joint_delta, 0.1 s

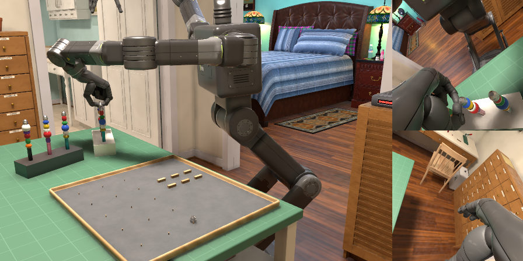R joints 3 128 31 92 120 -77 21, 418 -371 478, 0 0 -100, 100 0 0, 96, tips 15 -12 123, 21 106 124, 4 106 125, -13 107 122, -28 104 102. L joints 95 12 -93 57 128 -102 -109, 478 41 141, -1 0 -100, 93 38 -1, 0, tips 17 -39 105, 19 -50 107, 6 -45 63, -10 -43 56, -22 -42 51. Torso joints 259. Base. Camera 479 1350 423, -24 -93 -28, -97 26 -1

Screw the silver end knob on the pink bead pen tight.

L500501500501500500500500t500505500i499491500m500501506r500501504l501501504 B500500500
